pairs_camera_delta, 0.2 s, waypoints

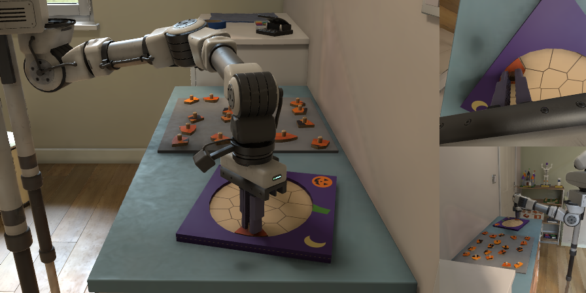R 54 129 775, 2 93 38, -61 -29 74, 10. Base. Camera 1229, -1 -92 -38

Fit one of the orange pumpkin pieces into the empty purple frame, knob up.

position x=+0 y=+1 z=+0 rotation rx=+0.0 ry=+0.0 rz=-0.1 grip=+12 | base forward=+0 left=+0 turn_left=+0.0
